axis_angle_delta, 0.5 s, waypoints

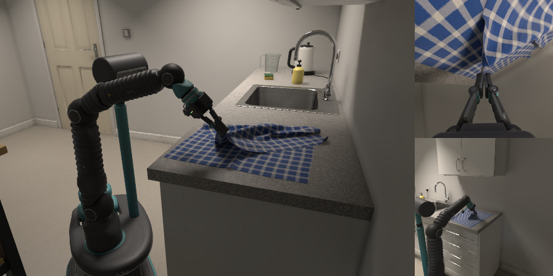R 410 397 999, 45 54 -71, -35 84 42, 2. Camera 1159 -19 1333, -83 40 -39, 44 90 -1

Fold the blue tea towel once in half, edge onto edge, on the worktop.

position: -4.8 -10.1 -3.3; rotation: -0.30 0.62 -0.73 17.9; gripper: 0.0
